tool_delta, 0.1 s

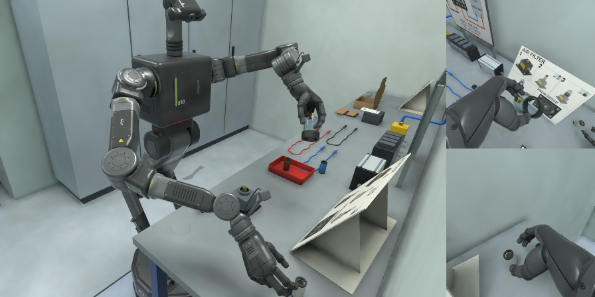R 193 579 465, 74 68 2, 3 0 -100, 50, tips 15 14 124, 23 79 125, 6 79 125, -10 40 66, -21 39 60. L 308 325 858, -9 74 -66, -96 -25 -15, 40, tips 16 -20 124, 25 -77 125, 6 -73 125, -10 -43 56, -22 -42 51. Base. Camera 1516, 3 46 89, 100 -6 0

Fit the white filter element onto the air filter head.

R500501531500500500500t500500500m500499500r500500500l500500500 L500499500500500500485t504469490i497521495m499511496r500501500l500500500 B500500500
